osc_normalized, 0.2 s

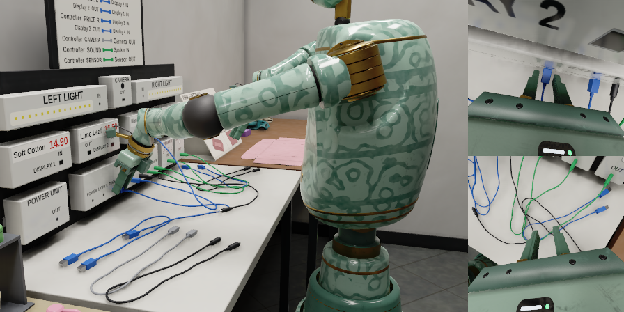R 367 -343 157, 45 26 -85, 51 -86 1, 28. L 644 17 68, 48 -9 -87, -16 -99 1, 28. Base. Camera 198 1179 425, 11 -97 -22, -99 -11 0

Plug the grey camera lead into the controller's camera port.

[0.000, 0.000, 0.000, 0.000, 0.000, 0.000, 0.49, -0.051, 0.012, 0.096, -0.006, -0.027, -0.002, 0.49, 0.000, 0.000, 0.000]
